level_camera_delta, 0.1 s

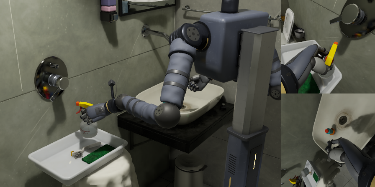R 239 662 1741, -93 21 -31, -7 73 68, 0, tips 33 78 94, 28 107 124, 5 40 64, -10 38 58, -22 37 55. L -245 700 1458, -38 58 72, 87 -2 49, 23, tips 14 -30 123, 22 -69 125, 4 -68 125, -12 -62 122, -27 -64 109. Base. Camera 1622, 0 38 93, 100 0 0

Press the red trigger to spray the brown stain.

R500500500t500500500i501504498m500500500r500500500l500500500 L506499549502529502485t504472489i499522492m500509497l500500500 B500500500
